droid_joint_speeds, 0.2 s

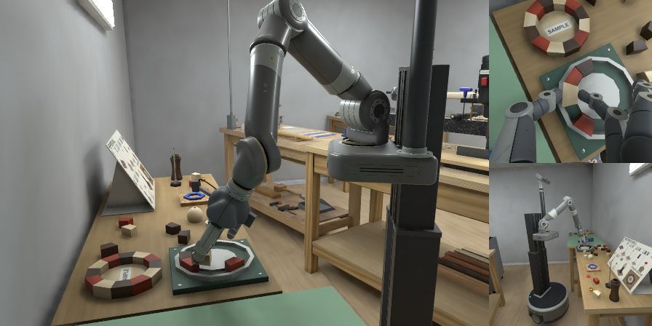R joints -36 45 30 110 115 -56 52, 446 424 963, 50 -7 -86, -7 -100 4, 27, tips 0 -27 176, 30 114 166, 0 23 178, -30 114 165. Torso joints 876. Base. Camera 156 1220 1366, 22 -95 -22, -97 -22 -2

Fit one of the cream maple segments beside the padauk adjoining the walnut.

[-0.01, 0.05, -0.02, 0.00, -0.09, 0.03, 0.02, 0.92, 0.000, 0.000, 0.000, 0.000, 0.000, 0.000, 0.000, 0.000, 0.000, 0.000, 0.000, 0.000, 0.000, 0.000, 0.000, 0.00]
